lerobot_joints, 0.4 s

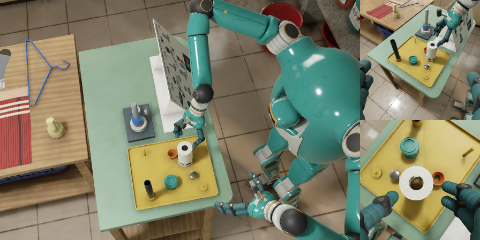R joints 118 62 -117 119 -104 42 -27, 479 -136 172, 38 17 -91, 41 -91 0, 59, tips 0 -38 146, 12 37 147, -12 37 147. L joints 52 64 -4 107 -72 82 -115, 464 190 384, 26 -77 -59, -95 -30 -4, 126, tips 0 75 145, 12 -74 147, -12 -74 147. Torso joints 479. Base. Camera 775 521 1660, -18 -44 -88, -90 44 -3
{"right_j1.pos": 118.3, "right_j2.pos": 62.1, "right_j3.pos": -116.6, "right_j4.pos": 119.2, "right_j5.pos": -104.3, "right_j6.pos": 42.2, "right_j7.pos": -26.5, "right_grip.pos": 47, "right_thumb_x.pos": 0.0, "right_thumb_y.pos": -38.5, "right_thumb_z.pos": 145.7, "right_index_x.pos": 11.5, "right_index_y.pos": 37.5, "right_index_z.pos": 146.6, "right_middle_x.pos": -11.5, "right_middle_y.pos": 37.3, "right_middle_z.pos": 146.9, "left_j1.pos": 52.1, "left_j2.pos": 63.6, "left_j3.pos": -3.6, "left_j4.pos": 107.2, "left_j5.pos": -72.3, "left_j6.pos": 81.7, "left_j7.pos": -115.0, "left_grip.pos": 100, "left_thumb_x.pos": 0.0, "left_thumb_y.pos": 75.1, "left_thumb_z.pos": 145.4, "left_index_x.pos": 11.5, "left_index_y.pos": -74.1, "left_index_z.pos": 146.5, "left_middle_x.pos": -11.5, "left_middle_y.pos": -74.1, "left_middle_z.pos": 146.5, "t1.pos": 479.0, "forward.pos": 0.0, "left.pos": 0.0, "turn_left.pos": 0.0}

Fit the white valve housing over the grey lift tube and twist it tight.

{"right_j1.pos": 117.1, "right_j2.pos": 61.6, "right_j3.pos": -116.5, "right_j4.pos": 120.4, "right_j5.pos": -107.1, "right_j6.pos": 42.1, "right_j7.pos": -23.8, "right_grip.pos": 47, "right_thumb_x.pos": 0.0, "right_thumb_y.pos": -38.6, "right_thumb_z.pos": 145.2, "right_index_x.pos": 11.5, "right_index_y.pos": 37.5, "right_index_z.pos": 146.2, "right_middle_x.pos": -11.5, "right_middle_y.pos": 37.2, "right_middle_z.pos": 147.0, "left_j1.pos": 52.1, "left_j2.pos": 63.6, "left_j3.pos": -3.6, "left_j4.pos": 107.2, "left_j5.pos": -72.3, "left_j6.pos": 81.6, "left_j7.pos": -115.0, "left_grip.pos": 100, "left_thumb_x.pos": 0.0, "left_thumb_y.pos": 75.2, "left_thumb_z.pos": 145.4, "left_index_x.pos": 11.5, "left_index_y.pos": -74.1, "left_index_z.pos": 146.5, "left_middle_x.pos": -11.5, "left_middle_y.pos": -74.1, "left_middle_z.pos": 146.5, "t1.pos": 479.0, "forward.pos": 0.0, "left.pos": 0.1, "turn_left.pos": 0.0}
